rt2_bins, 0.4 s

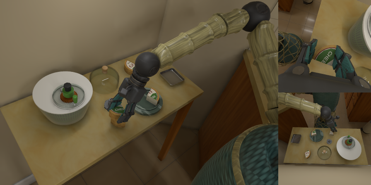R 520 202 929, -6 43 -90, 99 15 1, 55. Camera 75 480 1621, 53 -43 -73, -50 -86 14

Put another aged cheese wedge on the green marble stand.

0 138 55 128 127 128 183 140
